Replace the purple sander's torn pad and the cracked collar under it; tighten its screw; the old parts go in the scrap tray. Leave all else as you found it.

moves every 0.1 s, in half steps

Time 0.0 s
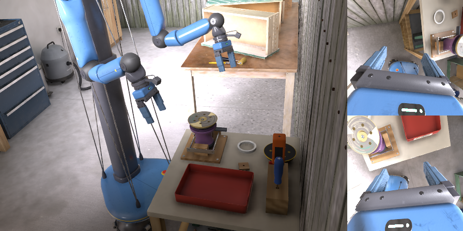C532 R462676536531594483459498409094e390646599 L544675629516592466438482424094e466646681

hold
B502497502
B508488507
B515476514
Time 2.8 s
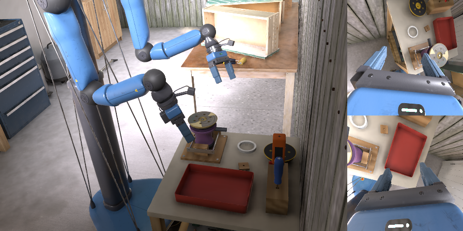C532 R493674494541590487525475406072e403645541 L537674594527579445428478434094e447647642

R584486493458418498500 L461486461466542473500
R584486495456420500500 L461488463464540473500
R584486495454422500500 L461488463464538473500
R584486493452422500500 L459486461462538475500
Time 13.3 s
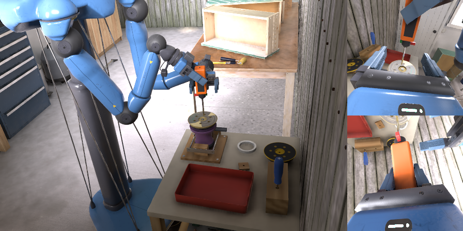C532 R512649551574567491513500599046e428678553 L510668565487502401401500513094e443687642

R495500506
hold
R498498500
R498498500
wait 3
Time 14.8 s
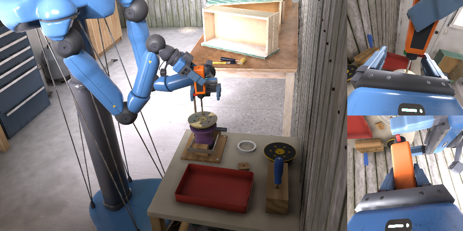C532 R511649552573567491513500599046e428678553 L510668549486502401401500514094e448687640

L512498499
L504498502
L493500513
L486500529
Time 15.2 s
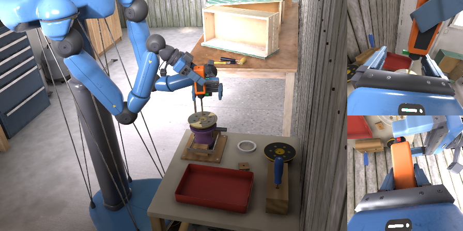C532 R511649552573567491513500599046e428678553 L511668550487502401401500513094e449687640

L488500551500496500500
L491504563502488500500
L480514548506474499500
L464522527510460501500
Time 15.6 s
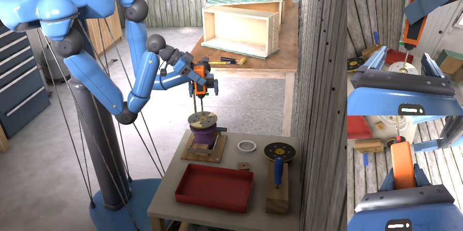C532 R511649552573567491513500599046e428678553 L509669561497504400400500503094e437687645

L457524514512452501500
L457524510510452501500
L461522509510456503500
R500500502 L467520511508462503500
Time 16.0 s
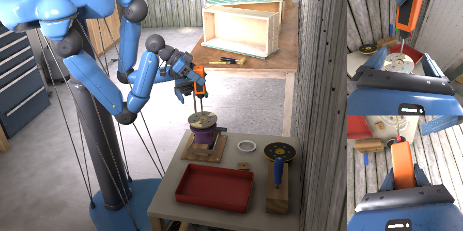C532 R511649552573567491513500599046e428678553 L500674563528512405404500472094e414680661

R502506502500502502500 L477514510506470501500
R500512502 L483510508504476502500
R500512500500500502500 L486506505502484502500
R500508500 L490502503502490500500
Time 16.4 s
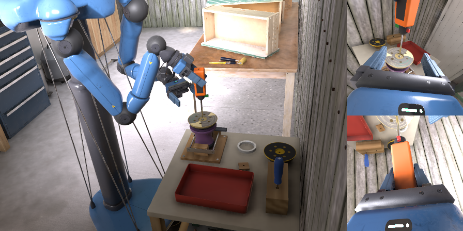C532 R511651552572568490514500599046e426679553 L495677566548517414413500451094e414675676

R498502500 L496500500500494500500
hold
hold
hold
hold
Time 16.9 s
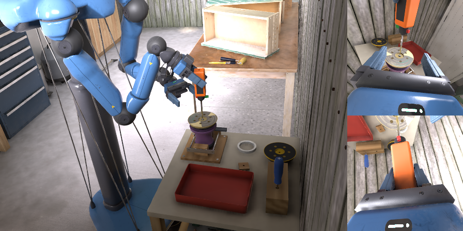C532 R511652552572568490513500599046e426679553 L494677566550517415414500449094e416675678

R498502500
R498508500 L498500500
R500510500
R500510500
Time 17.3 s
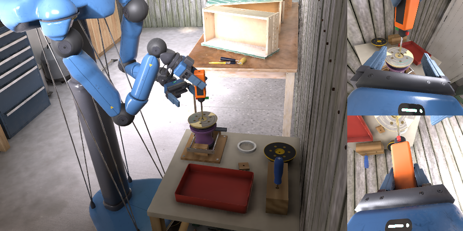C532 R511654552572568490513500599046e424680553 L494678566550517415414500449094e416675678

R498510498
R500514498
R502516498
R502516498500500504500
